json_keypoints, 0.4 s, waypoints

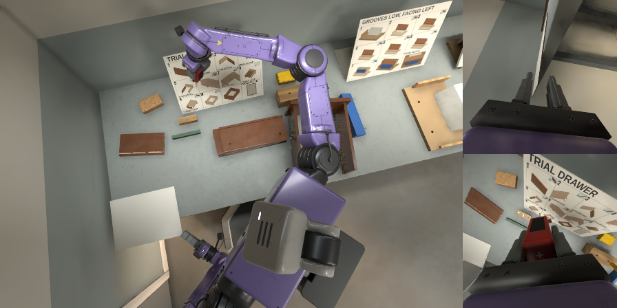R 594 -315 1179, 21 -2 -98, -7 -100 1, 46. L 319 225 820, 100 0 0, 0 0 -100, 31. Base. Camera 181 37 2008, 15 -19 -97, -82 -57 -1
{"right": {"points": [568.6, -312.4, 1296.1, 596.5, -282.1, 1178.6, 591.7, -348.1, 1179.1]}, "left": {"points": [198.6, 224.9, 820.0, 318.6, 224.6, 794.3, 318.6, 224.5, 845.4]}, "base": [0.0, 0.0, 0.000]}

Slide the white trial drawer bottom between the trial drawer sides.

{"right": {"points": [568.7, -312.2, 1297.0, 596.3, -286.9, 1179.6, 592.2, -343.1, 1180.0]}, "left": {"points": [260.2, 225.3, 820.1, 380.1, 225.0, 794.7, 380.2, 224.8, 845.1]}}
